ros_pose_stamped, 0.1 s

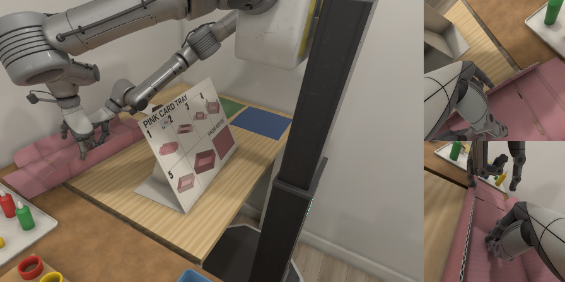R 583 233 17, 5 14 -99, 38 91 15, 0, tips 18 46 131, 26 54 135, 6 53 134, -11 55 131. L 550 343 85, 44 0 -90, 90 0 44, 56, tips 10 -1 134, 16 -99 136, 7 -47 80, -11 -44 71. Base. Camera -196 785 630, 40 -74 -54, -86 -51 7
right_pose: {position: {x: 0.5829, y: 0.2328, z: 0.0174}, orientation: {x: 0.197, y: 0.978, z: 0.075, w: 0.012}}
right_gripper: {position: 0.0000}
right_thumb: {thumb_x: 0.0181, thumb_y: 0.0462, thumb_z: 0.1312}
right_index: {index_x: 0.0264, index_y: 0.0541, index_z: 0.1355}
right_middle: {middle_x: 0.0058, middle_y: 0.0528, middle_z: 0.1341}
right_ring: {ring_x: -0.0109, ring_y: 0.0553, ring_z: 0.1314}
left_pose: {position: {x: 0.5497, y: 0.3429, z: 0.0850}, orientation: {x: 0.688, y: 0.690, z: 0.158, w: 0.160}}
left_gripper: {position: 0.0559}
left_thumb: {thumb_x: 0.0104, thumb_y: -0.0006, thumb_z: 0.1338}
left_index: {index_x: 0.0158, index_y: -0.0986, index_z: 0.1362}
left_middle: {middle_x: 0.0068, middle_y: -0.0468, middle_z: 0.0799}
left_ring: {ring_x: -0.0111, ring_y: -0.0437, ring_z: 0.0712}
base: {forward: 0.0000, left: 0.0000, turn_left: 0.000}

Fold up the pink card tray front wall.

right_pose: {position: {x: 0.5836, y: 0.2292, z: 0.0078}, orientation: {x: 0.199, y: 0.978, z: 0.067, w: 0.014}}
right_thumb: {thumb_x: 0.0173, thumb_y: 0.0433, thumb_z: 0.1320}
right_index: {index_x: 0.0262, index_y: 0.0556, index_z: 0.1361}
right_middle: {middle_x: 0.0061, middle_y: 0.0534, middle_z: 0.1345}
right_ring: {ring_x: -0.0109, ring_y: 0.0559, ring_z: 0.1314}
left_pose: {position: {x: 0.5284, y: 0.3450, z: 0.0765}, orientation: {x: 0.688, y: 0.691, z: 0.157, w: 0.159}}
left_gripper: {position: 0.0544}
left_thumb: {thumb_x: 0.0106, thumb_y: -0.0007, thumb_z: 0.1339}
left_index: {index_x: 0.0153, index_y: -0.0958, index_z: 0.1362}
left_middle: {middle_x: 0.0068, middle_y: -0.0472, middle_z: 0.0796}
left_ring: {ring_x: -0.0111, ring_y: -0.0437, ring_z: 0.0713}
base: {forward: 0.0002, left: 0.0001, turn_left: 0.000}
